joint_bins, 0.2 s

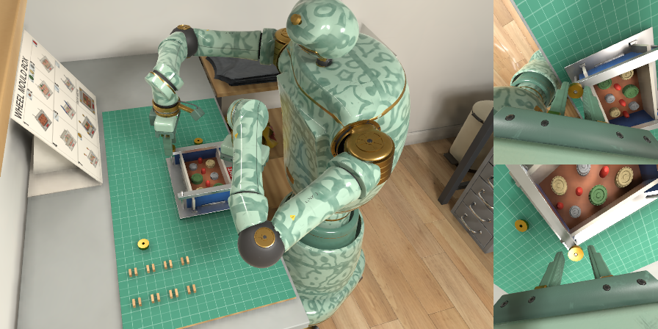R joints 103 25 -80 100 133 -124 -41, 505 -77 95, 0 0 -100, 34 94 0, 42. L joints 91 27 -68 136 147 -141 -147, 347 91 90, 0 0 -100, 79 -62 0, 26. Torso joints 201. Base. Camera 598 775 867, -25 -67 -70, -95 29 6

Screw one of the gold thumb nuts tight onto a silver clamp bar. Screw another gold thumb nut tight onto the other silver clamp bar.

115 126 144 128 132 107 51 98 128 128 128 128 128 128 128 0 128 128 128 128
